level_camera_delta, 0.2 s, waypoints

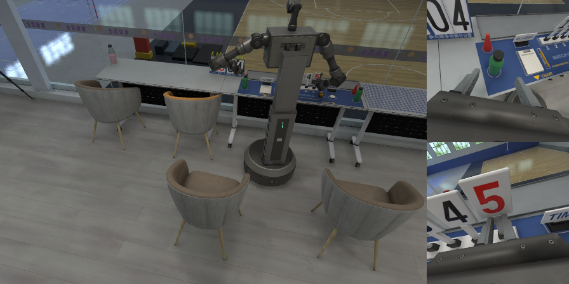R 1050 1411 2505, 21 39 90, 97 0 -22, 19. L 267 1307 2473, 44 71 55, 78 0 -63, 78. Base. Camera 2269, 0 67 74, 100 0 0

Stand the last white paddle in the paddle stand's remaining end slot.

R500506499500500500489 L500500500 B500500500
